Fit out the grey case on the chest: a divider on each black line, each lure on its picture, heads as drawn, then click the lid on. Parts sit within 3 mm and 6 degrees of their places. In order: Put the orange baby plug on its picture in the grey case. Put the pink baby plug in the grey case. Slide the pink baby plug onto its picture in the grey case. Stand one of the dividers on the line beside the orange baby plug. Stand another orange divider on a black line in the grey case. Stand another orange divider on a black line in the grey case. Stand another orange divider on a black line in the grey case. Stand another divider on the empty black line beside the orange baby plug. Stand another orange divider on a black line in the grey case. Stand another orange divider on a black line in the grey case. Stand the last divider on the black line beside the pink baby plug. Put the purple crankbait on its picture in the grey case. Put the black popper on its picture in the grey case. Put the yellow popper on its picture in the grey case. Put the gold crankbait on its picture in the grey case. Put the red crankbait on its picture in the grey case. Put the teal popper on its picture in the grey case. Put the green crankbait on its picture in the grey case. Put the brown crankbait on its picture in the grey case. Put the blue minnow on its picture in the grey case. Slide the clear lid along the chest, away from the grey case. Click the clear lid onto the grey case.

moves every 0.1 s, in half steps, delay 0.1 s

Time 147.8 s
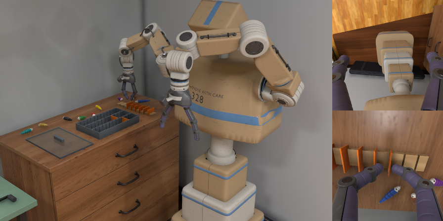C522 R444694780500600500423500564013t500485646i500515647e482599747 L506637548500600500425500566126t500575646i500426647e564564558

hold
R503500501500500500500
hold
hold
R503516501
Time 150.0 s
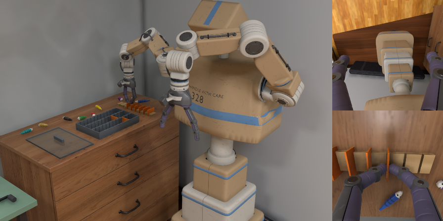C522 R445701781500600500424500565000t500492647i500508648e481604747 L506637548500600500425500566126t500575646i500426647e564564558

R502494499t500515491i500476485
R502482499i500478487
R502460499i500478487
R500444496500498500500i500478488
R490454480500484500500
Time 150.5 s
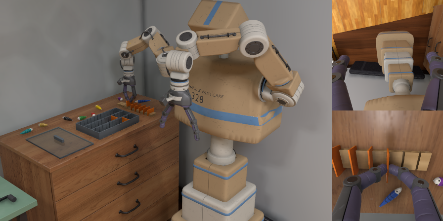C522 R445693781500600500424500565000t500493645i500507646e482599747 L506637548500600500425500566126t500575646i500426647e564564558

R476472461502468499500
R462484439504452500500
R452488424504440500500
R446490414504432500500
R443492409503428501500
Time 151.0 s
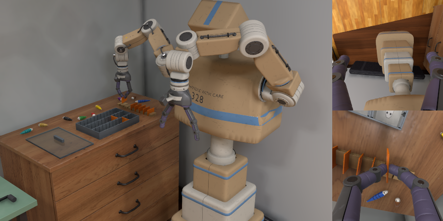C522 R435688766500600504404499529000t500493645i500507646e479591743 L506637548500600500425500566126t500575646i500426647e564564558

R444496410503428501500
R442498411504428502500
R442500411502430503500
R444504410502428503500
R446508414502432503500
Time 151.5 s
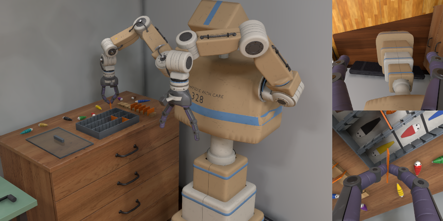C522 R417687739495600506411498455000t500493645i500507646e467589737 L506637548500600500425500566126t500575646i500426647e564564558

R452510424502440503500
R464514440502452503500
R476514458500466504500
R487510480499482503500
hold
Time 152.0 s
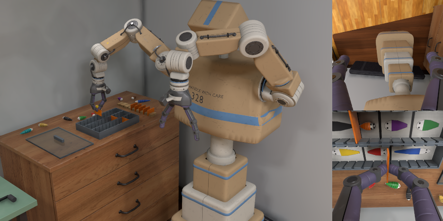C522 R407690724490599505435497424000t500493645i500507646e459592733 L506637548500600500425500566126t500575646i500426647e564564558

hold
hold
hold
R503506501
R503512501
R502514499
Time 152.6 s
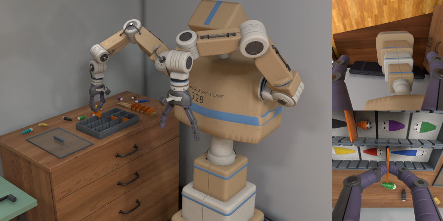C522 R407691725490599505435497424000t500493645i500507646e459592733 L506637548500600500425500566126t500575646i500426647e564564558

R502510499
R504506500
R504504500496500498500
R501506502492500491500
R498508504489500486500
